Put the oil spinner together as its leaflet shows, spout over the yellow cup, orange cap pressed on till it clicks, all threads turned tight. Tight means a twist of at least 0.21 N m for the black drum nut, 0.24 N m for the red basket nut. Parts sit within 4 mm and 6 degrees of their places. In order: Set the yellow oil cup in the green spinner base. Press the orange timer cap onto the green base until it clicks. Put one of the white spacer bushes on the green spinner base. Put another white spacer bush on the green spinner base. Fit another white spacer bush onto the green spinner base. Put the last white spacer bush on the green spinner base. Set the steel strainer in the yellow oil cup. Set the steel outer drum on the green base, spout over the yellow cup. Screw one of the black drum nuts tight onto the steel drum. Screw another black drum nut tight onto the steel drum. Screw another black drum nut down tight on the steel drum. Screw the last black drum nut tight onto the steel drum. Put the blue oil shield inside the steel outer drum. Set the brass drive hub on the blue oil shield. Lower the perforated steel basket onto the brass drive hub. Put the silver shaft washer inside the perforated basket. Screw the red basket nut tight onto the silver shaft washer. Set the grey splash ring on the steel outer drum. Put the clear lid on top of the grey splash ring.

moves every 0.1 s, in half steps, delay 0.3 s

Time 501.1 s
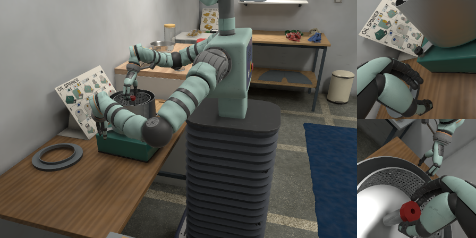C526 R443628575502600504456504410039t513513605i520565605m505565605e494606649 L420648523500600501548501412029t513482604i520440605m505440605e482606451

Rt500505500i500495500m500495500
Rt500501500i500495500m500496500
Rt500499500i500495500m500496500
Ri500495500m500496500
Ri500501500m500495500
Rt500509498i500497499m500498499
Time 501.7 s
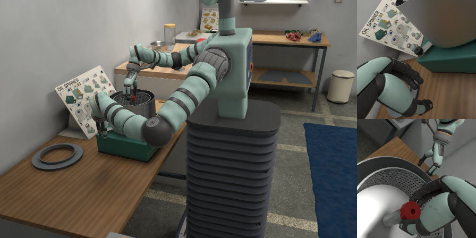C526 R443628575502600504456504410030t513517605i520559605m505560605e494606649 L420648523500600501548501412029t513482604i520440605m505440605e482606451

Rt501517496i499493498m500496498
Rt501519496i499491498m500494498
Rm500493497
Ri499490497m499492497
Rt501517496
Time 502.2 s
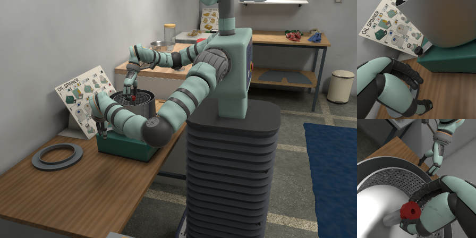C526 R443628575502600504456504410027t513518604i520557605m505557605e494606649 L420648523500600501548501412029t513482604i520440605m505440605e482606451

hold
Rt501518495m500492497
Rt501519495
R501498502500504500500
R501498502500512500500t501520494i498490497m500491497
R501496502498520501500t501521494
R501498502498526501500t502523493i498488497m500490496e504508500
R501498502500524500500m499489496
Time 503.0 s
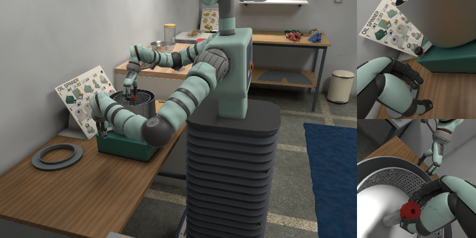C526 R443628575502600504455504411025t513519604i520556605m505557605e494606649 L420648523500600501548501412029t513482604i520440605m505440605e482606451

R499496503500520500500
R500498504500514500500t506523493
R500498504
hold
Rt509524493
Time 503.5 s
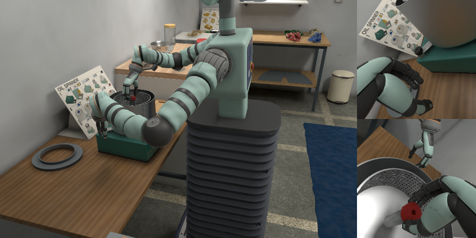C526 R444628575503600503438504421025t509519604i520555605m505557605e495607650 L420648523500600501548501412029t513482604i520440605m505440605e482606451

hold
R500498504500506500500
R500498504500512500500
R500498504500514500500
R500498504501514502500t510524492
R500498504501512502500
Rt512524492m499488495
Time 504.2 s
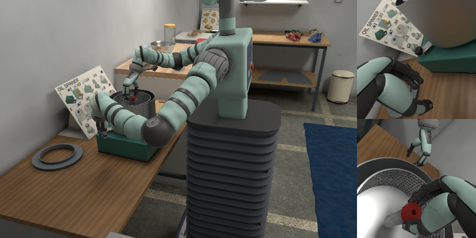C526 R444628575503600502434504425024t509519604i521555605m505558605e495607650 L420648523500600501548501412029t513482604i520440605m505440605e482606451

hold
hold
R501498502500500500500
Rt512523492i497489496m499487495
hold
hold
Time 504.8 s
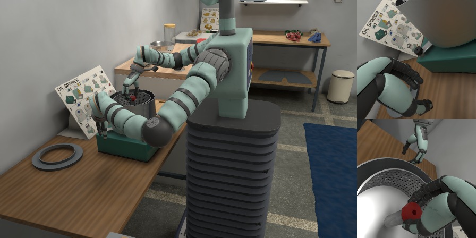C526 R444628575503600502429503430024t510520604i521555605m506558605e495607650 L420648523500600501548501412029t513482604i520440605m505440605e482606451

Rt507515496i499494498m499492497
Rt501503500i500499500m500499500
Rt499500500i500501500m500501500
Rt500499500i500502500m500502500
Rt500499500i500502500m500502500
Rt500498500i500502500m500502500
Rt501494500i499509500m500506500
Rt502496500i499510500m500504500
Rt502498500i499507500
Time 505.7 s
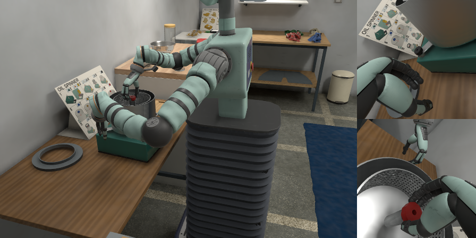C526 R444628575503600502429503429029t510517604i521557605m505560605e495607650 L420648523500600501548501412029t513482604i520440605m505440605e482606451

Ri500501500
hold
hold
R503476505500502500500 L485508506501494502500t500504500i500496500m500496500
R506458515 L466520512504486503500t500509500i500491500m500491500
R515458540 L446532518506478503500
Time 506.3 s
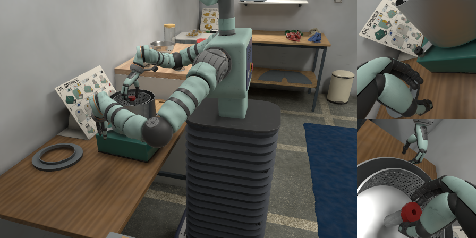C526 R444628575503600502429503430040t512513604i520566605m505565605e495607650 L420648523500600501548501412029t513482604i520440605m505440605e482606451

R524466564500502500500 L431540524508472507500
R533478585500504500500 L426544527508468510500
R539490595500506500500e554502573 L423544526505468509500
R541498599499508498500e566508571 L420542526506468511500
R541504599499508498500e573506567 L419542527506466511500
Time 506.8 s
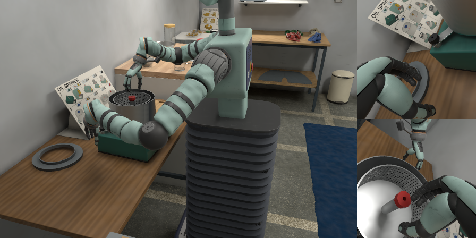C526 R447620585502600502428503431039t512513604i520565605m505565605e496602658 L406657527497600506563507422046t513490604i520431605m505431605e479613459

R540508597502508499500e580504563 L420540526506470511500
R540514597502508499500e585504558 L427540524503474510500
R540518597500508500500e591504553 L450536516501484506500
R541524596500508500500e596504545 L474532507500494504500
R544526592500508500500e597502536 L490516503
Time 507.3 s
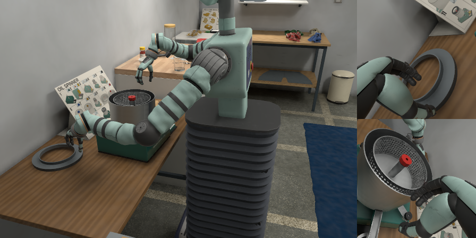C526 R456620609502600501423502436039t512513604i520565605m505565605e515603677 L386669534489599510580515442047t513490604i520431605m505431605e471622478

R545530590500508500500e599502526
R544532588502508499500e595502519 L502498499
R541534587502508499500
R541538587500508500500
R543540586500508500500
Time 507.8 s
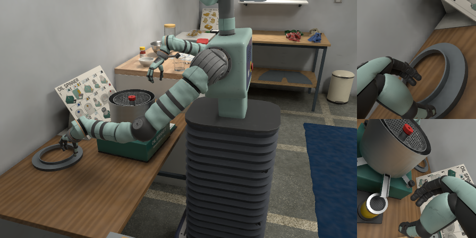C526 R469628637501600500418501442039t512513604i520565605m505565605e543604689 L378675536485598509584517448047t513490604i520431605m505431605e468623488

R543540586502508499500e576504492
R542540584502510499500e567508488
R543540582500510500500e559508486
R541538578500508500500e550508486
R532530562503506501500e534508488
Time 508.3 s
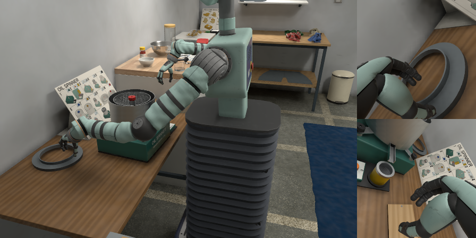C526 R480639662501600500414501449039t512513604i520565605m505565605e567604690 L378676536485598509584517448047t513490604i520431605m505431605e467622488

R524520544e520508491
R514508522502502499500
R505502504
R501498497
hold
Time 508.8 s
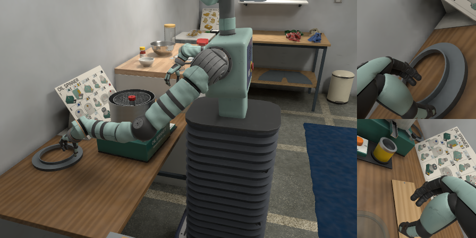C526 R488648679500600500411500454039t512513604i520565605m505565605e580606686 L378676536485598509584517448047t513490604i520431605m505431605e467622488

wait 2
R501496497
R500496496 L503496496
R500498496
L502498499
hold
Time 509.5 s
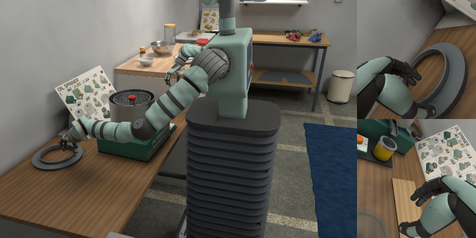C526 R488648679501600500411501454039t512513604i520565605m505565605e580606686 L378676536485598509584517448047t513490604i520431605m505431605e467622488

hold
L503514496
L502530495
L500534496
L501530497t500496500i500503500m500503500
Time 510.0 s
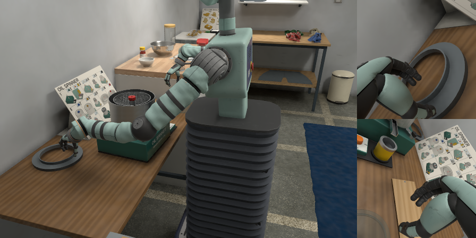C526 R488648679501600500411501454039t512513604i520565605m505565605e580606686 L378676536485598509584517448047t513490604i520431605m505431605e468622488

L502526499t500494500i500505500m500505500
L501524497m500505500
Lt500496500i500505500m500505500
L502500499t500496500i500505500m500505500
Lt500496500i500505500m500505500
